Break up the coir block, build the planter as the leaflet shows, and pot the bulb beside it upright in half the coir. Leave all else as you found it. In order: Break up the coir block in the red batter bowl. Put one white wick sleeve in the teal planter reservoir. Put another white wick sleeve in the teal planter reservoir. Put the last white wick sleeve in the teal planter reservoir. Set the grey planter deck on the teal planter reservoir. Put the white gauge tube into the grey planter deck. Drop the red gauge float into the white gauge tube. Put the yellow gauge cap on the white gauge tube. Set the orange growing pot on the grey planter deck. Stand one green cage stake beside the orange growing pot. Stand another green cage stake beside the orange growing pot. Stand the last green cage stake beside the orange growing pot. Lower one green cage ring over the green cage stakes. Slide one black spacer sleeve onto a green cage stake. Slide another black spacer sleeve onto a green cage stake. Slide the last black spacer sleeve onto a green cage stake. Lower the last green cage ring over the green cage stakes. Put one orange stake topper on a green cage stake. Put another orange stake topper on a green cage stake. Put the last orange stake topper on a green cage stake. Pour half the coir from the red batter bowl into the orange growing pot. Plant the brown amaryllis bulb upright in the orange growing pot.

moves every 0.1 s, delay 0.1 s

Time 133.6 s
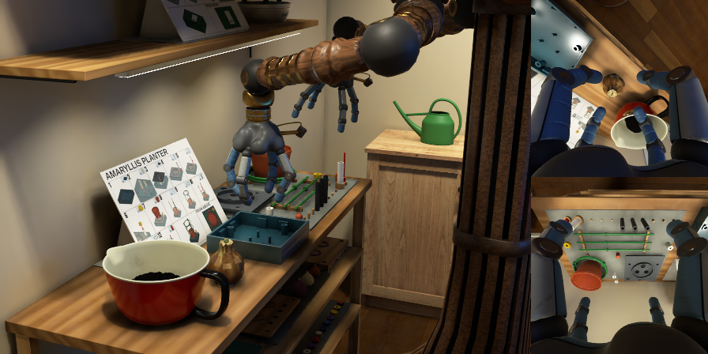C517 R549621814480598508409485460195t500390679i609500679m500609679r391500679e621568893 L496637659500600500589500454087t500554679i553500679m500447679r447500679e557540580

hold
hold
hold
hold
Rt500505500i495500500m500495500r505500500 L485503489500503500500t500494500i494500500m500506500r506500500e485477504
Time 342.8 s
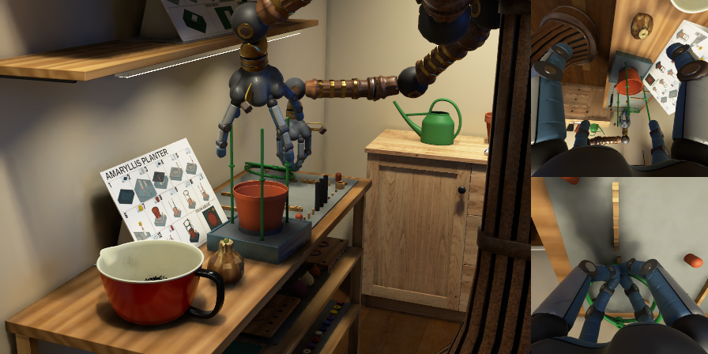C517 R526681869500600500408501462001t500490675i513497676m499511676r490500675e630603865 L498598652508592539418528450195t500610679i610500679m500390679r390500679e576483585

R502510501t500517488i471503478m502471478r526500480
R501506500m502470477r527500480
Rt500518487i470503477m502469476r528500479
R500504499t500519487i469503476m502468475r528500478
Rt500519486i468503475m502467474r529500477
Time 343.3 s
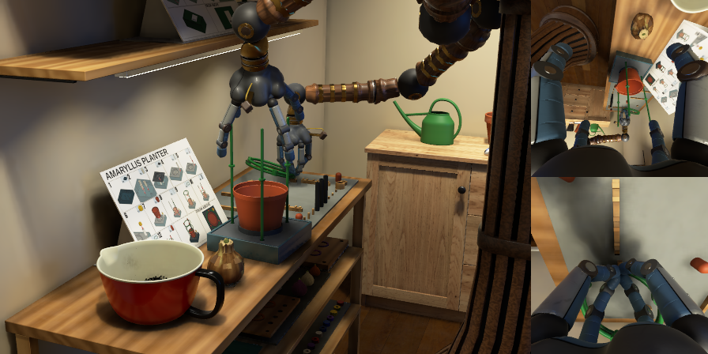C517 R527685869501600501408501462001t500491675i513497676m498512677r491500674e630604863 L498597652508592539418528450195t500610679i610500679m500390679r390500679e576483585

Rt500520486i467503474m502466473r530500477
Rt500520485i466503473m502465472r531500475
hold
hold
R501500500
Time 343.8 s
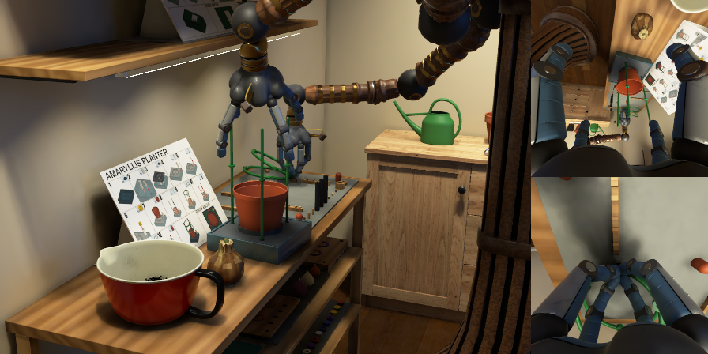C517 R526685869500600501408501462001t500491675i512497676m498511676r491500674e630604863 L498598652508592539418528450195t500610679i610500679m500390679r390500679e576483585

R501499500
Re498497502
R501498500
hold
R501498501
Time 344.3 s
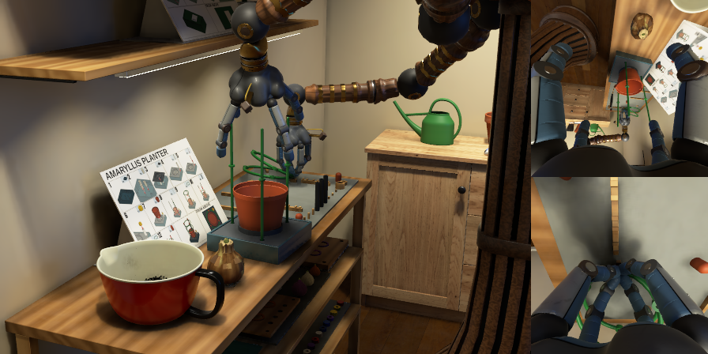C517 R526685869500600500408501462001t500491675i512497676m498511676r491500674e630603864 L498598652508592539418528450195t500610679i610500679m500390679r390500679e576483585

R501498501
R502497500
R502498500
hold
hold
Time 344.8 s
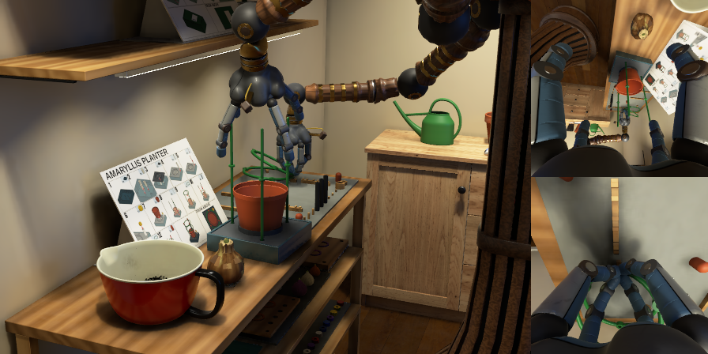C517 R526684869500600500408500462001t500491675i512497676m498511676r491500674e630603864 L498598652508592539418528450195t500610679i610500679m500390679r390500679e576483585

hold
R500499500501499497500
R499499500502498493500
R498499499502497491500
R499499499502497491500
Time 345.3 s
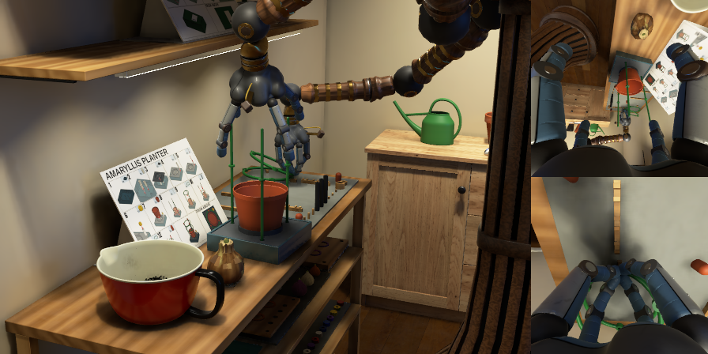C517 R526684869505600502408506460001t500491675i512497676m498511676r491500674e626601864 L498597652508592539418528450195t500610679i610500679m500390679r390500679e576483585

R500498500503498492500
R500499500503498492500
R500499500502498491500
R499499500502498491500
R499499499502498491500
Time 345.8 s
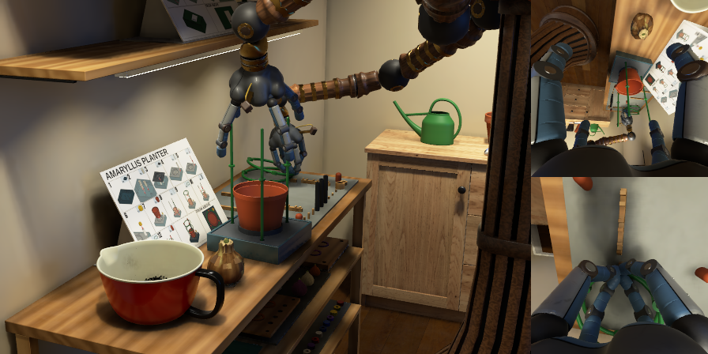C517 R526684869522597507413523457001t500491675i512497676m498511676r491500674e613595860 L498597652508592539418528450195t500610679i610500679m500390679r390500679e576483585

R499499499502497492500
R500499499503497492500
R500499500503498492500
R500499500501499495500
hold
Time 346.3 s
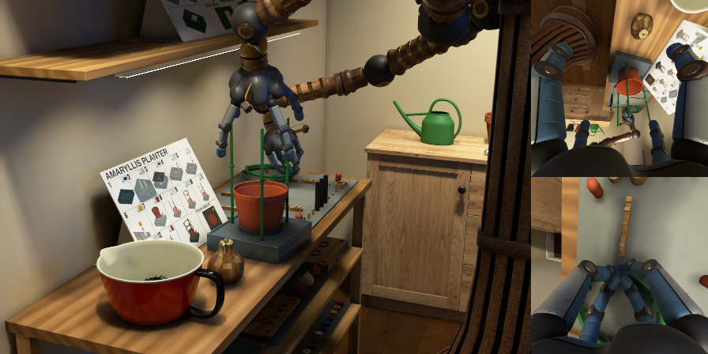C517 R525684869539591513420540455001t500491674i512497676m498511676r491500674e599590852 L498598652508592539418528450195t500610679i610500679m500390679r390500679e576483585

hold
hold
hold
R499499501502499499500
R497499501504498497500
